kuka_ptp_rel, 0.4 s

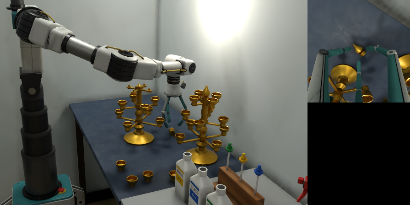R joints 69 43 -78 71 -105 81 -61, 612 -250 56, 0 0 -100, -3 -100 0, 54, tips 0 -33 199, 29 17 199, -29 17 200. Torso joints 373. Base. Camera -6 -1597 719, 34 87 -35, 93 -35 2

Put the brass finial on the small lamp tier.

PTP_REL {A1 -2.17, A2 -1.15, A3 -0.50, A4 -2.53, A5 -0.83, A6 -2.84, A7 -1.05}
GRIP(53.3)
SET_thumb({thumb_x 0.0, thumb_y 1.0, thumb_z 0.0})
SET_middle({middle_x 1.4, middle_y -1.1, middle_z 0.0})
